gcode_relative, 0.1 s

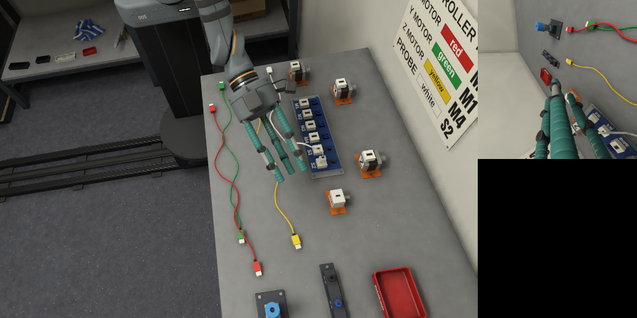R 742 307 137, 81 31 -50, -11 -76 -64, 45. Camera 1068 222 774, -51 -3 -86, 13 99 -11

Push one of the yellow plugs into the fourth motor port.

G91 G1 X7.4 Y-2.7 Z-9.5 A6.7 B0.0 C-4.7 S44.9
